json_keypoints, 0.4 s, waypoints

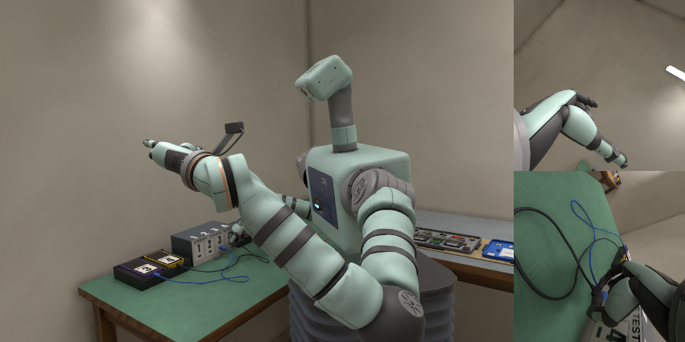R 278 -459 43, 21 -27 -94, 78 63 -1, 6, tips 14 25 90, 16 50 93, 5 38 52. L 453 215 495, -7 -100 5, -98 6 -20, 61, tips 13 11 103, 13 -89 104, 5 -37 63. Base. Camera 431 951 566, -17 -97 -17, -98 18 -5
{"right": {"points": [253.0, -426.0, 156.2, 268.3, -466.7, 43.6, 288.4, -450.4, 43.4], "thumb": [13.6, 25.4, 90.4], "index": [16.0, 50.3, 92.5], "middle": [5.2, 37.6, 52.5]}, "left": {"points": [461.8, 334.1, 489.6, 413.8, 216.9, 487.2, 492.8, 212.1, 503.8], "thumb": [12.7, 10.6, 103.2], "index": [13.1, -88.8, 103.9], "middle": [4.9, -36.8, 62.8]}, "base": [0.0, 0.0, 0.000]}

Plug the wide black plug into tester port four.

{"right": {"points": [247.3, -444.8, 149.0, 266.6, -481.3, 35.9, 282.2, -468.8, 36.3], "thumb": [14.7, 34.3, 86.0], "index": [16.9, 42.2, 88.4], "middle": [5.2, 37.6, 52.4]}, "left": {"points": [461.4, 334.2, 489.6, 413.6, 217.0, 487.3, 492.3, 212.3, 503.9], "thumb": [12.7, 10.2, 103.3], "index": [13.8, -89.0, 104.3], "middle": [4.8, -36.2, 63.3]}}
